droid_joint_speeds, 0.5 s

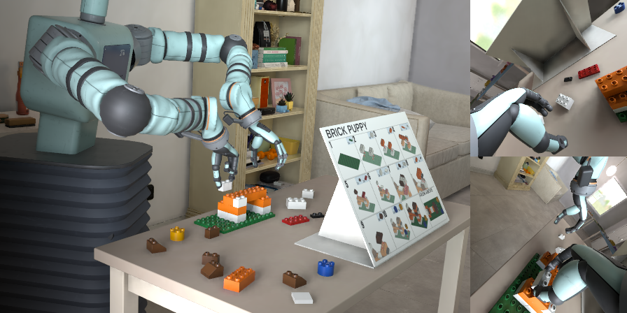R joints 64 58 -69 124 69 -60 43, 420 -73 92, 1 -1 -100, 53 85 0, 16, tips 13 19 104, 13 58 105, 6 38 52. L joints 88 53 -93 117 62 -79 117, 500 105 101, 0 0 -100, -100 8 0, 46, tips 12 -10 104, 17 -68 105, 3 -68 105. Torso joints 216. Base. Camera 658 -1454 467, -15 96 -22, 99 17 5

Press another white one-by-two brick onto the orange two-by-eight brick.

[0.04, 0.02, -0.05, -0.01, 0.03, 0.07, -0.04, 0.99, 0.000, 0.000, 0.000, 0.000, 0.000, 0.000, 0.000, 0.000, 0.000, 0.00, 0.00, 0.00, 0.00, 0.00, 0.00, 0.00, 0.43, 0.000, 0.000, 0.000, 0.000, 0.000, 0.000, 0.000, 0.000, 0.000, -0.001, 0.000, 0.000, 0.000]
